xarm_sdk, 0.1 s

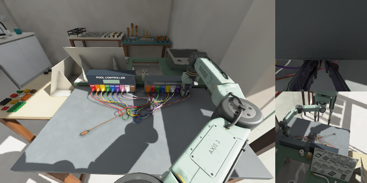R 811 -309 51, 3 0 -100, 0 -100 0, 13. Base. Camera 242 2 516, 77 2 -63, 2 -100 0
arm.set_servo_cartesian([810.6, -309.3, 50.8, -179.8, -1.8, 0.0])
arm.set_gripper_position(92)
base.move(0.0, 0.0, 0.0)

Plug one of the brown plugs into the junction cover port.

arm.set_servo_cartesian([821.6, -309.1, 50.8, -180.3, -2.5, 0.0])
arm.set_gripper_position(0)
base.move(-0.2, 0.0, 0.0)
